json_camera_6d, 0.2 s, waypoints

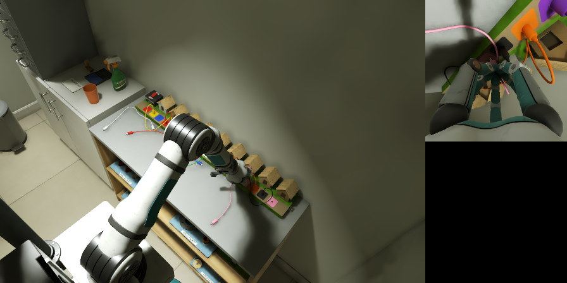R 137 157 1351, 37 30 88, 69 -73 -5, 10, tips 0 -13 145, 10 -3 144, 9 9 145, -9 10 145, -11 -4 144. Base. Camera 1203, 6 -64 -77
{"arm": {"position": [0.137, 0.157, 1.351], "rotation": [-0.624, -0.621, 0.475, 0.687, -0.725, -0.045], "gripper": 0.010, "thumb": [0.000, -0.013, 0.145], "index": [0.010, -0.003, 0.144], "middle": [0.009, 0.009, 0.145], "ring": [-0.009, 0.010, 0.145], "little": [-0.011, -0.004, 0.144]}, "base": [0.000, 0.000, 0.000]}

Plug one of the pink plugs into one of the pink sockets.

{"arm": {"position": [0.151, 0.162, 1.352], "rotation": [-0.631, -0.605, 0.485, 0.676, -0.736, -0.038], "gripper": 0.000, "thumb": [0.000, -0.012, 0.145], "index": [0.008, -0.003, 0.144], "middle": [0.005, 0.008, 0.143], "ring": [-0.005, 0.007, 0.143], "little": [-0.009, -0.003, 0.143]}, "base": [0.000, 0.000, 0.000]}
